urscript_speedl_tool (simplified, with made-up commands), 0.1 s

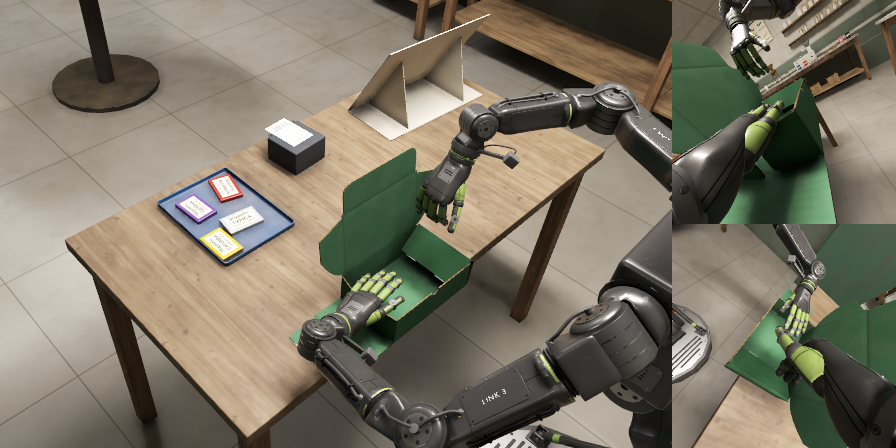R 292 956 1048, 15 98 15, -71 21 -67, 0, tips 65 95 80, 21 61 126, 4 59 125, -12 60 122, -33 84 109. L 145 1113 870, 39 85 35, -45 51 -74, 29, tips 55 -104 74, 27 -143 97, 4 -153 102, -17 -145 97, -40 -123 85. Base. Camera 1921, 3 69 72, 100 -5 0

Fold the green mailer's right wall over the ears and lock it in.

right: speedl(in_tool([0.010, 0.096, 0.079, 0.62, 0.00, 0.00]), a=5)
right: rq_move(255)
right: set_thumb([0.000, 0.000, 0.000])
right: set_index([0.000, 0.000, 0.000])
right: set_middle([0.000, 0.000, 0.000])
right: set_ring([0.000, 0.000, 0.000])
right: set_little([0.000, 0.000, 0.000])
left: speedl(in_tool([0.004, -0.006, 0.001, 0.00, 0.00, 0.00]), a=5)
left: rq_move(178)
left: set_thumb([-0.008, -0.010, -0.008])
left: set_index([0.000, 0.000, 0.000])
left: set_middle([0.000, 0.000, 0.000])
left: set_ring([0.000, 0.000, 0.000])
left: set_little([0.000, 0.000, 0.000])
set_base([0.000, 0.000, 0.00])
